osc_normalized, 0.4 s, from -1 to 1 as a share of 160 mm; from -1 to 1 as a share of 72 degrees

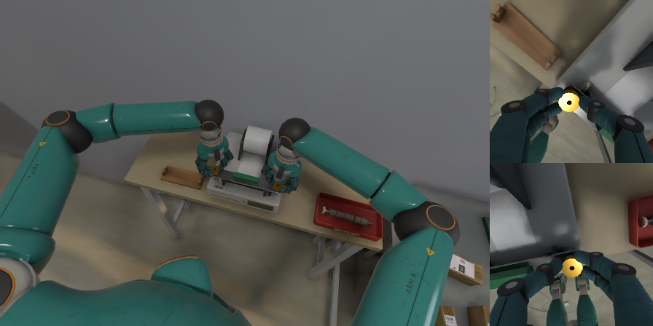R 497 -110 913, 0 1 -100, -16 -99 -1, 18, tips 0 -20 145, 12 12 146, -12 19 147. L 492 89 913, 1 -1 -100, 64 -77 1, 19, tips 0 18 145, 12 -18 147, -12 -19 147. Base. Camera 107 -88 1586, 54 12 -84, 27 -96 4

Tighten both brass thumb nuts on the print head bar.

[-0.002, 0.000, 0.000, -0.007, 0.000, -0.023, 0.45, 0.000, -0.057, 0.004, 0.000, 0.092, 0.003, 0.000, 0.029, 0.002, -0.002, 0.001, -0.004, 0.000, -0.001, -0.024, 0.45, 0.000, 0.051, 0.001, 0.000, -0.048, 0.002, 0.000, -0.050, -0.001, 0.000, 0.000, 0.000]
